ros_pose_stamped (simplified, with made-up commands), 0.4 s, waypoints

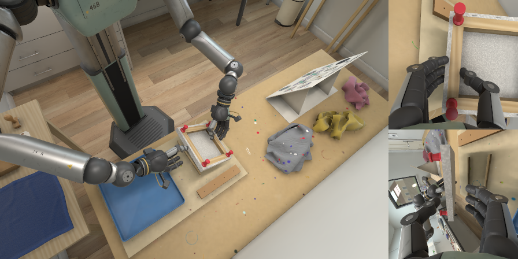R 576 -153 1019, 25 83 -50, -15 -48 -86, 50, tips 0 -35 145, 23 32 147, 0 33 147, -23 32 147. L 611 45 916, 30 -60 -75, -24 -80 54, 23, tips 0 20 143, 23 -17 145, 0 -21 146, -23 -21 146. Camera 759 -347 1751, -26 38 -89, 76 65 5
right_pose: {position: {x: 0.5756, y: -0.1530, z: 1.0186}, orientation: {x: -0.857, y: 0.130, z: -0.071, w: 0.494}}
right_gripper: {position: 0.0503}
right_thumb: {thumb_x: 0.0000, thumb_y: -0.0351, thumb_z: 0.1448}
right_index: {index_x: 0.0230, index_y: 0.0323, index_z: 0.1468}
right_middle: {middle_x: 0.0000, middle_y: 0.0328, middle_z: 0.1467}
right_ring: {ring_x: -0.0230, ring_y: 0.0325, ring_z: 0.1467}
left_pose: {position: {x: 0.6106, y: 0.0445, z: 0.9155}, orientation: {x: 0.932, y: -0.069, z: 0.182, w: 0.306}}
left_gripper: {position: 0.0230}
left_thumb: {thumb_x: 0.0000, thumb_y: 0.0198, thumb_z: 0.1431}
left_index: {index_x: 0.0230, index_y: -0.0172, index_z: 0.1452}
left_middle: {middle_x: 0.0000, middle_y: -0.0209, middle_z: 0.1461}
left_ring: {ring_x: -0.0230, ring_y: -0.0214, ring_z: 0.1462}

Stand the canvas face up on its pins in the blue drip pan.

right_pose: {position: {x: 0.5767, y: -0.1474, z: 1.0200}, orientation: {x: -0.859, y: 0.134, z: -0.068, w: 0.489}}
right_gripper: {position: 0.0484}
right_thumb: {thumb_x: 0.0000, thumb_y: -0.0335, thumb_z: 0.1448}
right_index: {index_x: 0.0230, index_y: 0.0305, index_z: 0.1468}
right_middle: {middle_x: 0.0000, middle_y: 0.0310, middle_z: 0.1468}
right_ring: {ring_x: -0.0230, ring_y: 0.0306, ring_z: 0.1467}
left_pose: {position: {x: 0.6103, y: 0.0447, z: 0.9158}, orientation: {x: 0.931, y: -0.070, z: 0.182, w: 0.307}}
left_gripper: {position: 0.0085}
left_thumb: {thumb_x: 0.0000, thumb_y: -0.0122, thumb_z: 0.1261}
left_index: {index_x: 0.0230, index_y: -0.0022, index_z: 0.1392}
left_middle: {middle_x: 0.0000, middle_y: 0.0011, middle_z: 0.1371}
left_ring: {ring_x: -0.0230, ring_y: 0.0016, ring_z: 0.1372}
